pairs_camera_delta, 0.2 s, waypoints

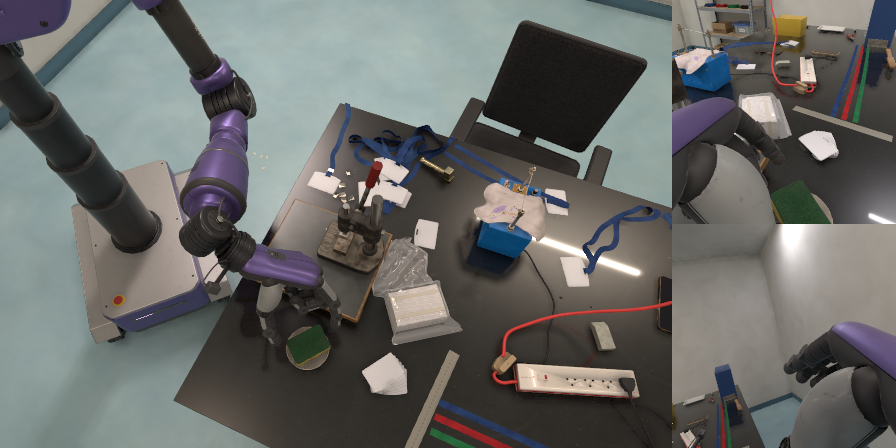R -596 79 724, 87 15 47, 33 53 -78, 168, tips 26 -19 216, 37 182 218, 7 183 219, -22 184 213, -49 181 180. L -73 249 1071, 16 87 46, -96 25 -14, 81, tips 26 -8 217, 26 -155 220, 11 -76 130, -17 -70 116, -37 -68 105. Camera 1169, 0 -48 -88

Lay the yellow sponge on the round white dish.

R: position x=+0 y=+0 z=+0 rotation rx=-0.1 ry=+0.0 rz=+0.1 | L: position x=-7 y=-41 z=-22 rotation rx=+0.3 ry=-0.1 rz=+0.2 grip=+1 thumb thumb_x=+0 thumb_y=+0 thumb_z=+0 middle middle_x=+0 middle_y=+0 middle_z=-1 ring ring_x=+0 ring_y=+0 ring_z=+0 little little_x=+0 little_y=+0 little_z=+0
